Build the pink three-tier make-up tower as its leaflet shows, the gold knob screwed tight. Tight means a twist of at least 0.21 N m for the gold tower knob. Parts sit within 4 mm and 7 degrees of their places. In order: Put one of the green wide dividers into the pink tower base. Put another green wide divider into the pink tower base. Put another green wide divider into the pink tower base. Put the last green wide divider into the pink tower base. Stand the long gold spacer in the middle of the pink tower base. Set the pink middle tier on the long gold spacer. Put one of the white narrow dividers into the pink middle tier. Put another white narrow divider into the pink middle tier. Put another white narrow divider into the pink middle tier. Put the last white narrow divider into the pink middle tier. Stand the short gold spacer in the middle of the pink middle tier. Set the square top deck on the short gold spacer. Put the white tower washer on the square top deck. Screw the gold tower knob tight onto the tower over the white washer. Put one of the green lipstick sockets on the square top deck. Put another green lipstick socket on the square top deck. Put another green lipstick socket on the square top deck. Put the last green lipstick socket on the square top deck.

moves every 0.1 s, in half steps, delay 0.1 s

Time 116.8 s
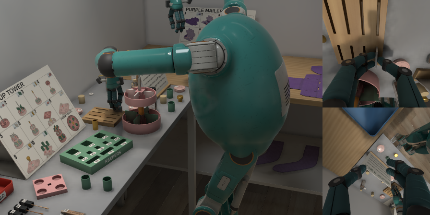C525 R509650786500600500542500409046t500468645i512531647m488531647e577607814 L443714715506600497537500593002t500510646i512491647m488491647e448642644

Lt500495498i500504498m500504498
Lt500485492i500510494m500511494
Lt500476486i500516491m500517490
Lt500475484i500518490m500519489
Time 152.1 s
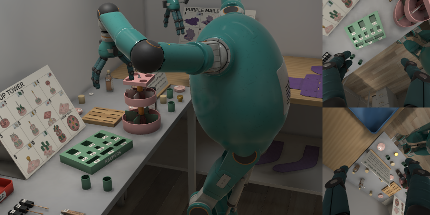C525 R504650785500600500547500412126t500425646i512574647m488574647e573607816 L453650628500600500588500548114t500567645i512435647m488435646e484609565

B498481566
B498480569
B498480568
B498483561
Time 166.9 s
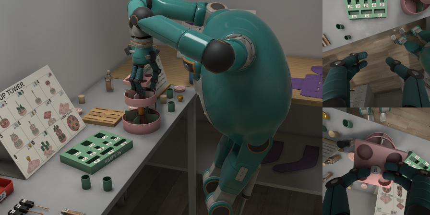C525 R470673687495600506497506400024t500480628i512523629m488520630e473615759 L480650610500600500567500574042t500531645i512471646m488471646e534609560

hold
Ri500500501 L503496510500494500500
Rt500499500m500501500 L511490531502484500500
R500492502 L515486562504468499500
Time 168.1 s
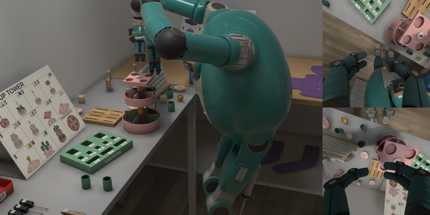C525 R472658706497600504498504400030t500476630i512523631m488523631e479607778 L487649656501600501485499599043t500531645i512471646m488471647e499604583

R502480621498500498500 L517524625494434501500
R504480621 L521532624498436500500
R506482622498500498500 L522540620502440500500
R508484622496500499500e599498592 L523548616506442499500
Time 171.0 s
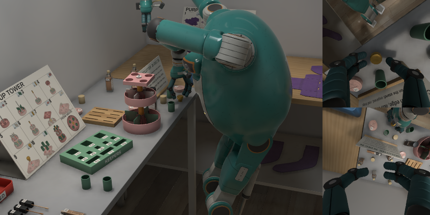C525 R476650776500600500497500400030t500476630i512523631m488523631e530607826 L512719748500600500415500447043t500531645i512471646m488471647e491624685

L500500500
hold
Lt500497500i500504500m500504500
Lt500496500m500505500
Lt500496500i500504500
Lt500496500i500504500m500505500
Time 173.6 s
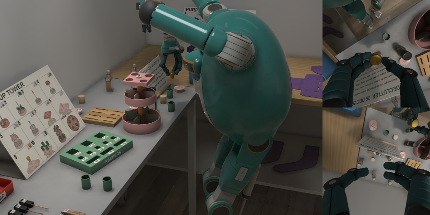C525 R476650776500600500497500400030t500476630i512523631m488523631e530607826 L501683735501600500419501441020t500519645i512482646m488484647e485603668

L445418417504476497500
L450424410506472499500
L452428406508468501500
R500500500 L447440401505462503500
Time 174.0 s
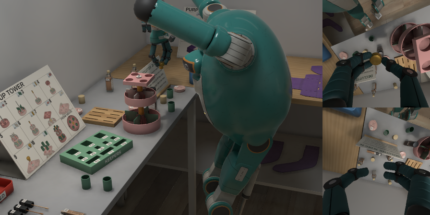C525 R476650776500600500497500400030t500476630i512523631m488523631e530607826 L490665717502600504432504427019t500519645i512482646m488484647e483593645

L438454400499458506500
L431478407492460503500
L427496418490464498500
L442508436491476495500
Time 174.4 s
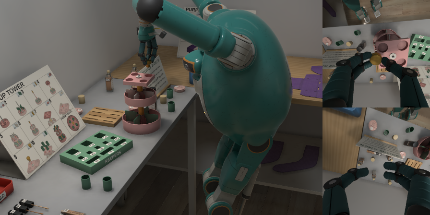C525 R476650776500600500497500400030t500476630i512523631m488523631e530607826 L477657696498600503456502410019t500519645i512482646m488484647e486588622

L461510457495488497500
L480508477498494500500
L492502489
L499500496498500500500
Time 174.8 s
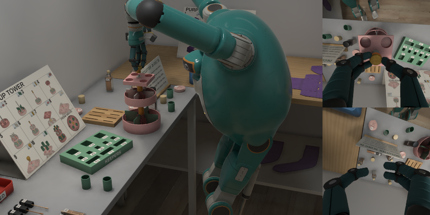C525 R476650776500600500497500400030t500476630i512523631m488523631e530607826 L469659688500600501465500407019t500519645i512482646m488484647e487590616

hold
hold
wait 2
L500502502
L501506504
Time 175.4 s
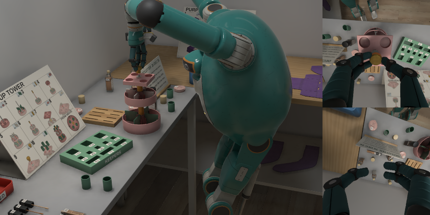C525 R476650776500600500497500400030t500476630i512523631m488523631e530607826 L469659688500600500464500407019t500519645i512482646m488484647e487590616

L501510504502500502500
L500510502
L500510500
L500510500
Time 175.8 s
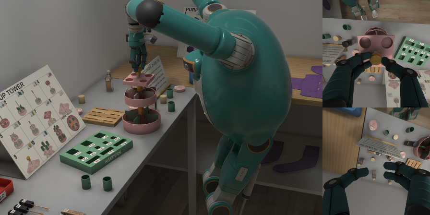C525 R476650776500600500497500400030t500476630i512523631m488523631e530607826 L469661688499600501464500407019t500519645i512482646m488484647e486591616

L500510500
L500506500
hold
hold
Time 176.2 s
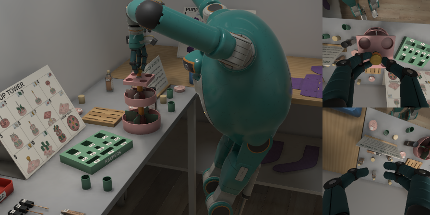C525 R476650776500600500497500400030t500476630i512523631m488523631e530607826 L469662688499600501464500407019t500520645i512482646m488484647e486592616

hold
L498504502500544500500
L498504502500588500500
L498502502500606500500
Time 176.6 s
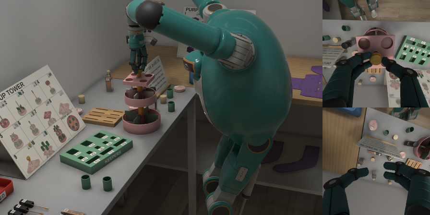C525 R476650776500600500497500400030t500476630i512523631m488523631e530607826 L469662688499600501454500411019t500520645i512482646m488484646e485593616

L499504504498608500500
L499504504498608500500
L499502504500608500500e490522501
L499502504500608498500
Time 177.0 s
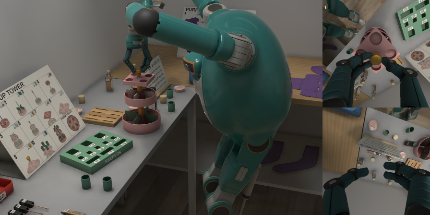C525 R476650776500600500497500400030t500476630i512523631m488523631e530607826 L469662688499600501405500469019t500520645i512482646m488484646e483598615

L501504504500608500500
L501504504500608500500
L501502504500608500500
L501502504500610500500e492518503
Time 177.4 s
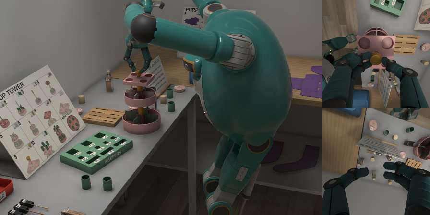C525 R476650776500600500497500400030t500476630i512523631m488523631e530607826 L470662689500600500411500545019t500519645i512482646m488484646e481603615

L501504504500610500500
L501504504500608500500
L501502504500608500500
L501502504500608500500
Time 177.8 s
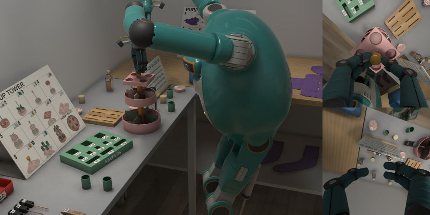C525 R476650776500600500497500400030t500476630i512523631m488523631e530607826 L470662689500600500469500595019t500519645i512481646m488484647e480607615

L501504504500608500500
L500504502500608500500e496514501
L500502502500610500500
L500502502500610500500
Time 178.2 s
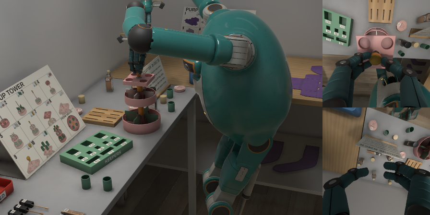C525 R476650776500600500497500400030t500476630i512523631m488523631e530607826 L470662688500600499545501589019t500519645i512481646m488483647e478611615

L500502502500608500500
L500502502500608498500
L500504502500610498500
L500502502500610500500
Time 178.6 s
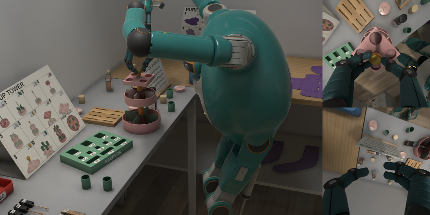C525 R476650776500600500497500400030t500476630i512523631m488523631e530607826 L470662688499600499595501531019t500519645i512481646m488483647e478614615

L500502502502608500500
L499502504500608498500e498512500
L499502504500610498500
L499502504500610500500
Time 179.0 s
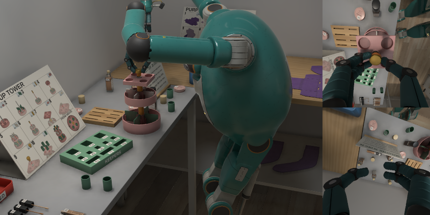C525 R476650776500600500497500400030t500476630i512523631m488523631e530607826 L470662688499600500589501455019t500519645i512482646m488484647e477618615

L501502504500602500500
L501502504500566500500
hold
hold
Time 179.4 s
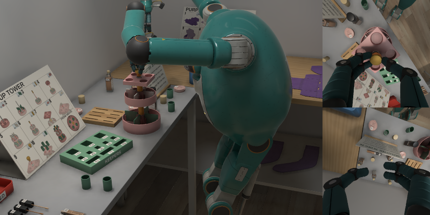C525 R476650776500600500497500400030t500476630i512523631m488523631e530607826 L470663688498600500542501409019t500520645i512482646m488484647e476621615

hold
L500500500
hold
hold
hold
L500500500
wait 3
Lt500491497i500506498m500506498
Lt500497499i500502499m500502499
Lt500501500i500499500m500499500
Lt500502500i500498500m500498500
Lt500503500i500497500m500497500
hold
hold
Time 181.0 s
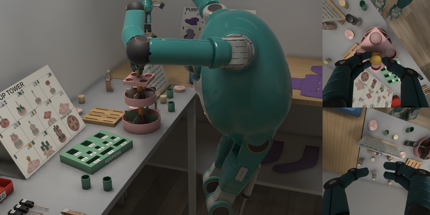C525 R476650776500600500497500400030t500476630i512523631m488523631e530607826 L469662688499600500540501408025t500522645i512480646m488481647e477621615

Lt500499500m500497500
Lt500499500
L500498502t500499500
L502496502500490498500t500501500
L502498502500452500500
L502500502500414500500
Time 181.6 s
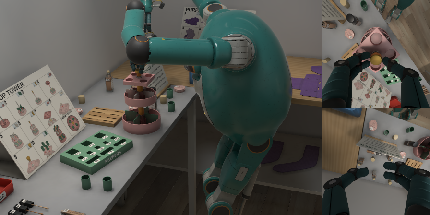C525 R476650776500600500497500400030t500476630i512523631m488523631e530607826 L470662688499600500546500411027t500523645i512478646m488478647e477620615

L500500500500396500500
L500500500500392500500
L500500500502392500500
L500500502502392502500e506480497
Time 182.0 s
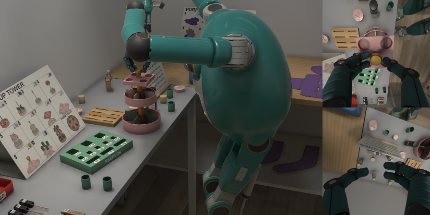C525 R476650776500600500497500400030t500476630i512523631m488523631e530607826 L470662688499600500594501467028t500523645i512478646m488478647e477618615

L500500502500392500500
L500500502500392500500
L500502500500392500500
L498500500500390500500
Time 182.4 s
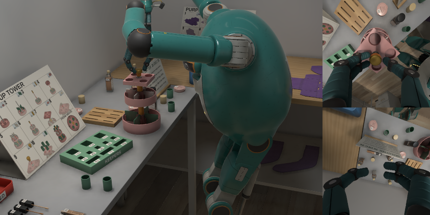C525 R476650776500600500497500400030t500476630i512523631m488523631e530607826 L470662688499600499590501544028t500523645i512478646m488478647e478614615

L498500500500392500500e504478499
R500500500 L498500500500392502500
L500500500500392502500
L500498500502392500500
